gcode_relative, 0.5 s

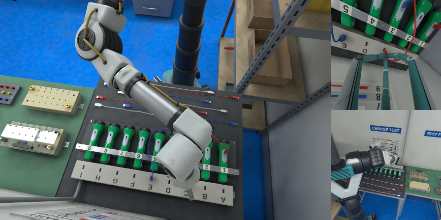R 663 -341 900, 19 11 -98, 62 75 21, 0, tips 0 -7 199, 6 5 199, -4 2 199. Base. Camera 668 -429 1594, -39 16 -91, 40 92 0

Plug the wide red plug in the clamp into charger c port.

G91 G1 X-0.2 Y-0.4 Z-2.4 A0.4 B0.1 C-0.4 S0.0
